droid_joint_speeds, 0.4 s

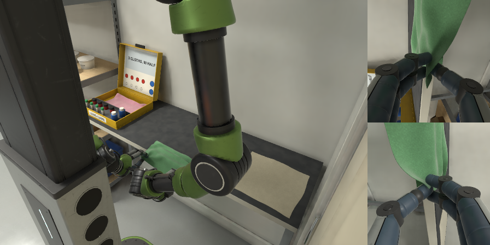R joints -89 -22 76 -41 -61 111, 281 -67 4, 97 0 -26, 26 0 97, 0, tips 0 -3 146, 12 4 148, -12 3 146. L joints -88 -29 80 -43 -58 114, 280 130 3, 97 0 -26, -26 0 -97, 0, tips 0 5 146, 12 -4 146, -12 -6 148. Torso joints 779. Base. Camera -290 -486 718, 68 49 -54, 59 -81 2

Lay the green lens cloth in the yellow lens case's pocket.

[0.07, -0.07, 0.16, 0.03, -0.02, -0.12, 1.00, 0.000, 0.000, 0.000, 0.000, 0.000, 0.000, 0.000, 0.000, 0.000, 0.10, -0.07, 0.16, 0.04, -0.01, -0.16, 1.00, 0.000, 0.000, 0.000, 0.000, 0.000, 0.000, 0.000, 0.000, 0.000, 0.000, 0.000, 0.000, 0.000]
